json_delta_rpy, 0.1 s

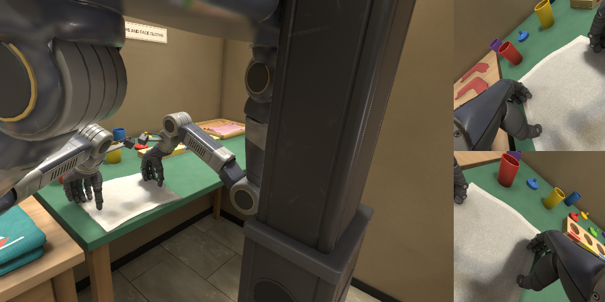R 474 -165 22, -8 4 -100, 100 -1 -8, 58, tips 15 10 124, 21 83 126, 4 83 125, -13 84 122, -28 85 109. L 473 37 23, -7 -4 -100, -100 1 7, 59, tips 15 -10 124, 21 -84 125, 4 -83 125, -13 -84 122, -28 -86 109. Base. Camera -198 297 417, 58 -74 -33, -77 -63 7

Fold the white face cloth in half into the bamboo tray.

{"right": {"grip": 0.60}, "left": {"grip": 0.62}}
